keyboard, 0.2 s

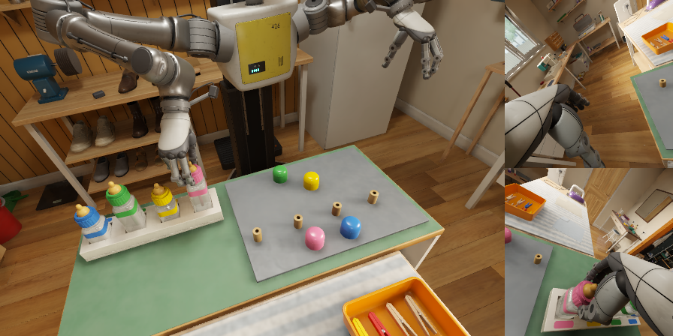R -192 416 465, 1 100 1, -13 1 -99, 39, tips 14 22 134, 26 78 136, 7 77 135, -11 45 61. L 413 317 738, 0 100 0, -67 0 74, 104, tips 9 10 133, 25 -112 135, 7 -113 135, -11 -113 131. Base. Camera 1413, -6 66 74, 100 9 0

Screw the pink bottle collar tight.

R> d1 e22 x15 thumb 0 1 0 index -1 -1 0 middle 0 -1 0 ring -1 0 0 L> d1
